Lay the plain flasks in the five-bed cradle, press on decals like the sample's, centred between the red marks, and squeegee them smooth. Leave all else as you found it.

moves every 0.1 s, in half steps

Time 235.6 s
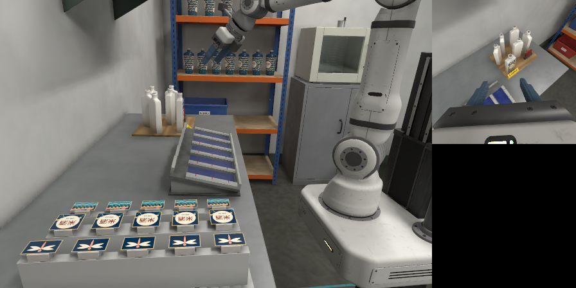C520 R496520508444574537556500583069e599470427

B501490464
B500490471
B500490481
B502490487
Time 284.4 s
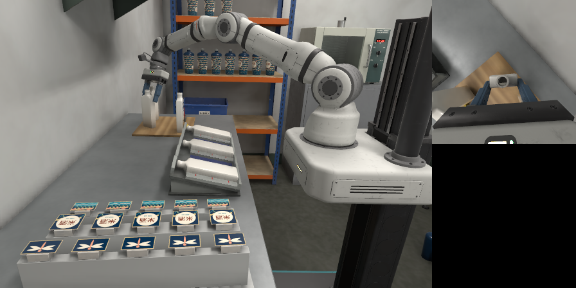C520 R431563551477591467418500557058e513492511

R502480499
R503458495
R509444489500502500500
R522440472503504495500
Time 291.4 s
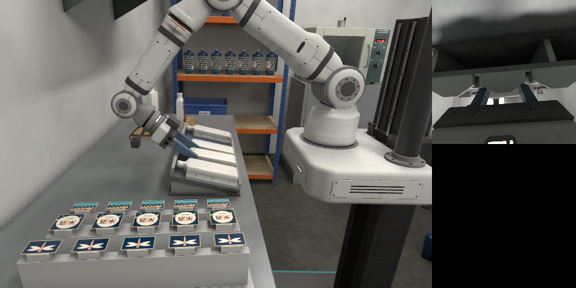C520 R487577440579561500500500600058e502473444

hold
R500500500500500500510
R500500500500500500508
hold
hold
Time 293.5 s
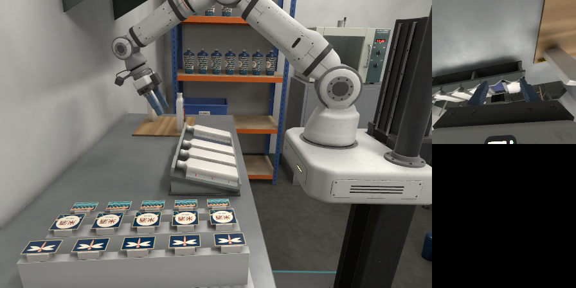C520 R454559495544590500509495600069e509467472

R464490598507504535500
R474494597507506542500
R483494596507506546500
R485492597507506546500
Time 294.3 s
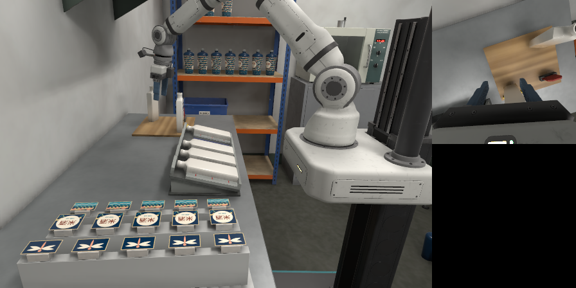C520 R445556537483598510522494597069e525457488

R485490597507506546500
R487490597507508548500
R488488592508508546500
R488488588507506542500
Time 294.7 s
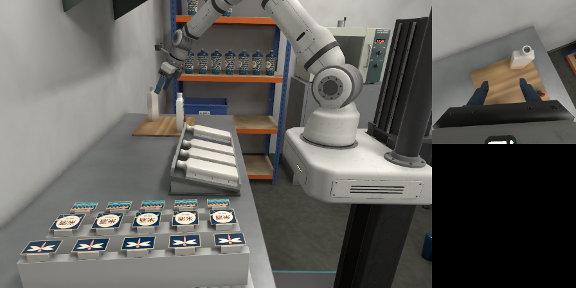C520 R443554555455588515527497596069e531457496

R490490575507506534500
R494492554506504525500
R497494530503502516500
hold
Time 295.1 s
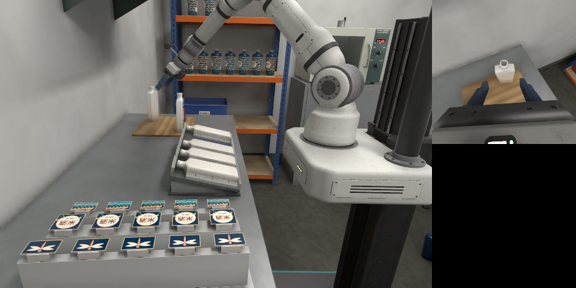C520 R441552570437575521531500595069e533459502

R499500503
hold
hold
R490510503
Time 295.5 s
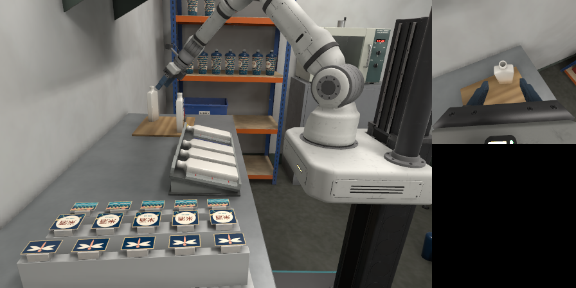C520 R441552570437574521531500595069e533460502

R479522507500498500500
R468536510500496500500
R463542514
R464540512
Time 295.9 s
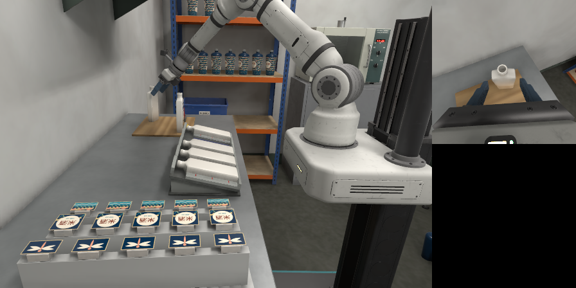C520 R434560573436575520529500596069e528467506

R471532507
R480520504
R490510503
R496504501
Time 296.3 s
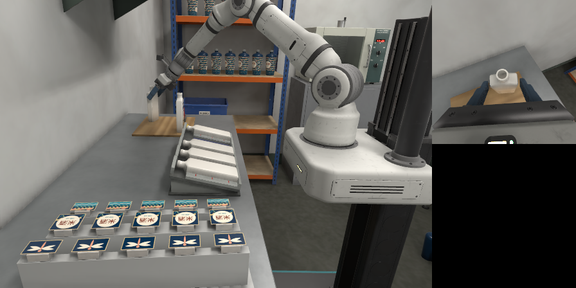C520 R430564574436574520530500596069e524472508

hold
R500500500
R501500502500500500460
R501500502500500500460
R502498499500500500460
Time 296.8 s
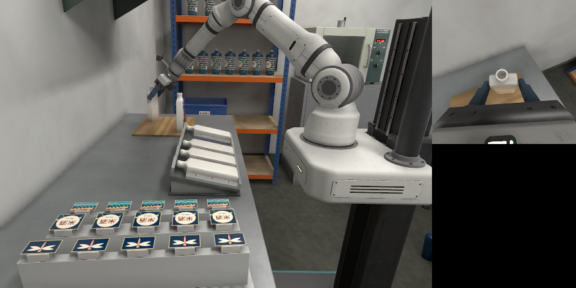C520 R430564574436574520530500596059e524472508

R501498497500500500460
R500498500500500500490
R500498500500500500490
R500498500500500500490
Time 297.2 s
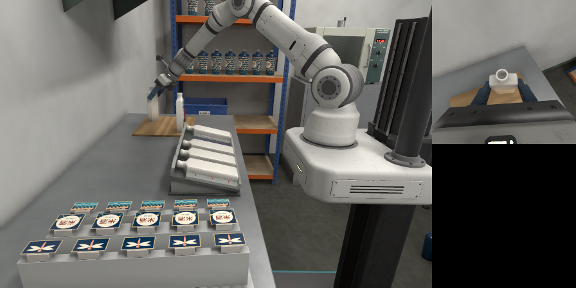C520 R430564574436575520530500596058e524472508

hold
hold
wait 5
R502496499
hold
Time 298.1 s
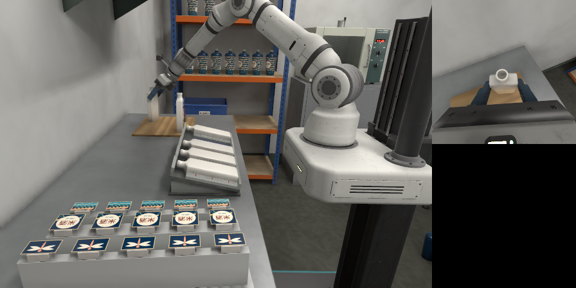C520 R430564574436575520530500596058e524472508

hold
hold
R503490501
R506480500499498498500
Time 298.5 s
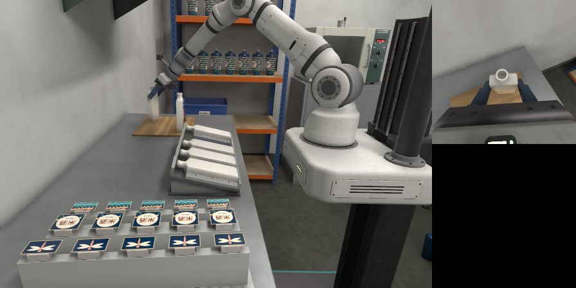C520 R430563574436575520529500596058e525472508

R519460494498498492500
R532444490498496486500
R549428484498496480500
R563422482498496473500
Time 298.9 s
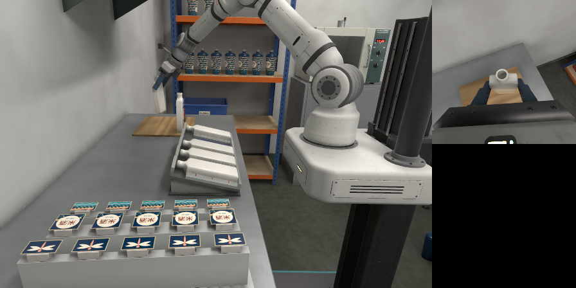C520 R439550571446582516527498596058e529464504

R569418480496494470500
R570418477496494468500
R570428471496494468500
R569440461495492466500
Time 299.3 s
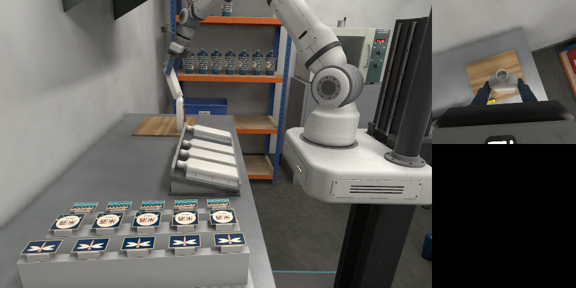C520 R452536567463592513523496597058e536454498

R565460441495492464500
R563478423494492462500
R563490410493492460500
R562496406493492460500
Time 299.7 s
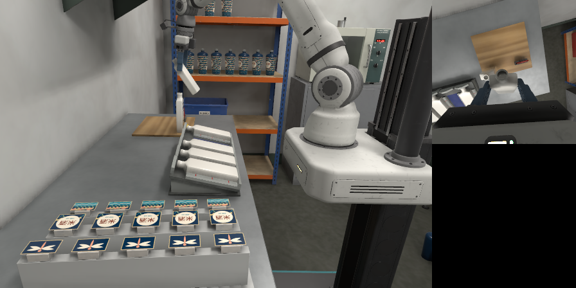C520 R468530549493599507515494599058e540448489

R562500404493492460500
R563500402493492460500
R562498400493492460500
R559502403494492462500
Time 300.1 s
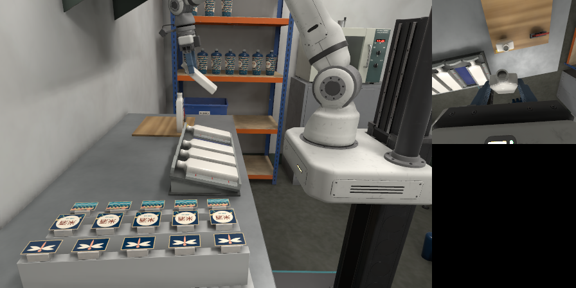C520 R481530529521598503508495600058e541443480

R550514406493492466500
R538530408495494470500
R526548412495496477500
R515562415497498484500
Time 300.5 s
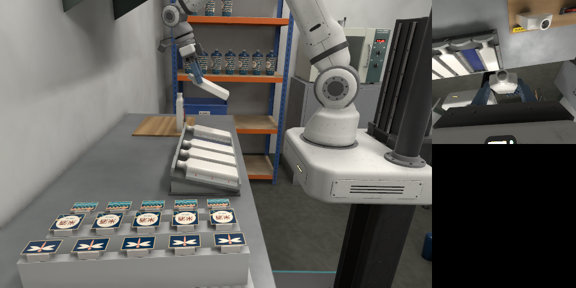C520 R488538510539592501504497600058e540442474

R512566419498498486500
R510568419498498488500
R510568419496498489500
R510568421496498489500
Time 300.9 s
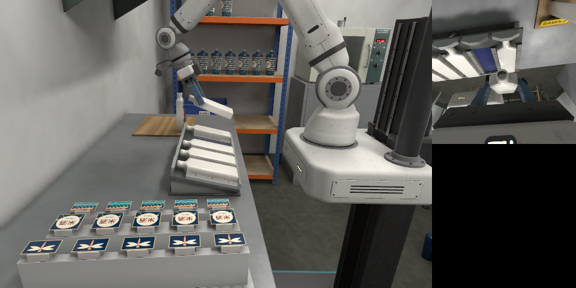C520 R490553493547588501502498600058e533445469

R508566426498498488500
R506566433498498486500
R501562451498498486500
R499554471498498488500
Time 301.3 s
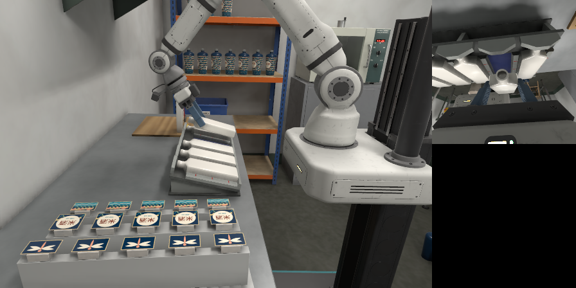C520 R490566481554584501500499600058e522452465

R498538488499498490500
R499522496498498492500
R498510501
hold
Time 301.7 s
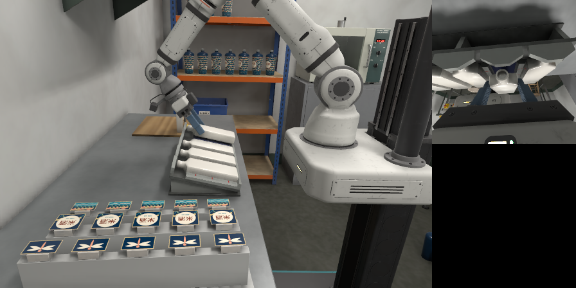C520 R490572479559581500499500600058e517457465

hold
hold
R500500500
R496502499
R492504501
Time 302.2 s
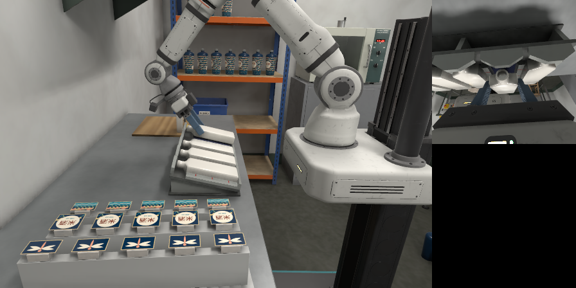C520 R489573479559581500499500600058e516457465

R492504501
R494506502
R496506501
R496508501
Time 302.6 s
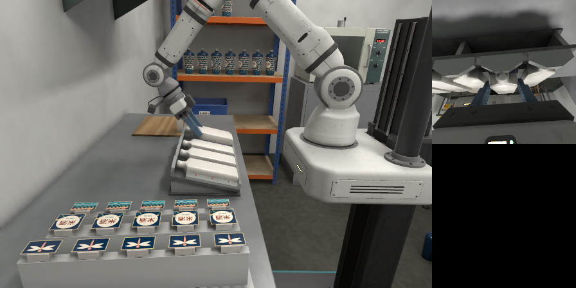C520 R488574480559581500499500600058e515459466

R497508499
R500510500
R502510499
R502508499
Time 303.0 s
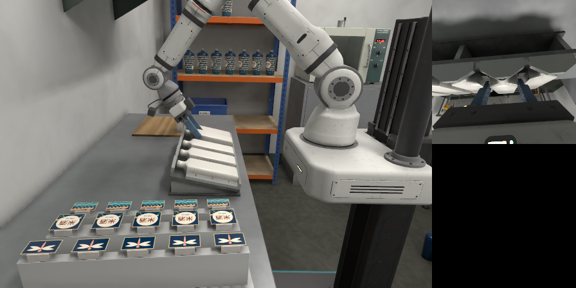C520 R488577479559581500499500600058e513460466

R500508500
R500508500
R500510500
R502506499
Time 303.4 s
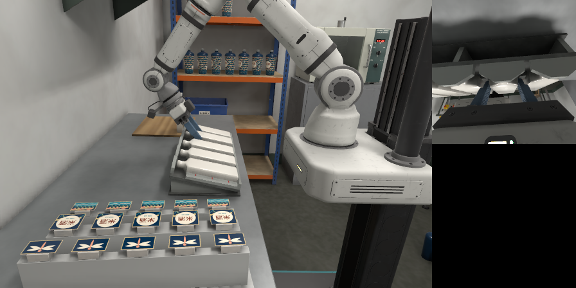C520 R488578479559581500499501600058e512461466

R500498500
hold
hold
hold
hold
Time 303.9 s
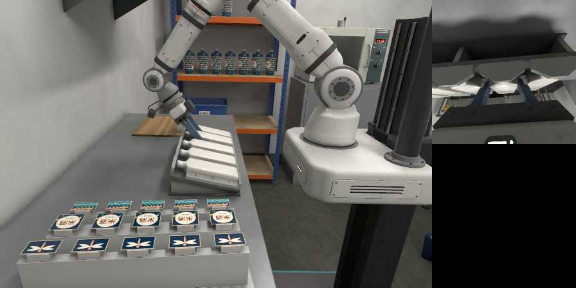C520 R488578479559581500499500600058e513461466

hold
R502500499502500499510
R502500499502500499508
hold
hold
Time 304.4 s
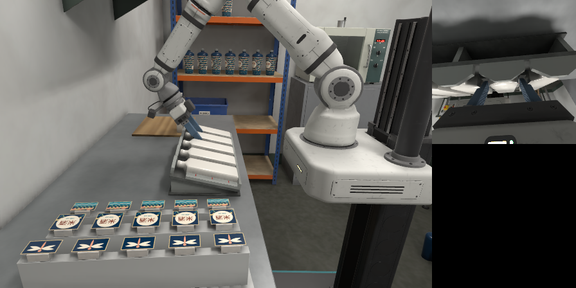C520 R488578479559581501499500600068e513461466

R500494500
R503484501
R508470493498496501500
R512458479497490503500
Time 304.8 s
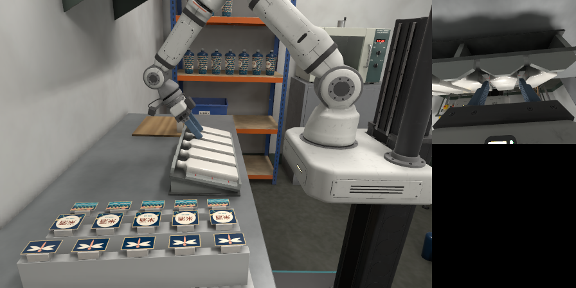C520 R489575479559581501498500600066e515459465

R514454453494480506500
R516460426489468510500
R515472403485458511500
R514482388485456511500
